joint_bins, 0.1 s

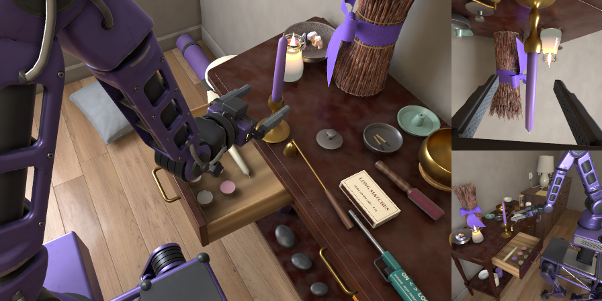R joints -31 27 -5 141 0 -59 5, 497 235 922, 85 42 -32, -43 90 4, 80. Torso joints 48. Camera 205 -200 1451, 26 55 -80, 89 -45 -3

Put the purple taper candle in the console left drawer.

128 140 128 127 127 103 128 255 128
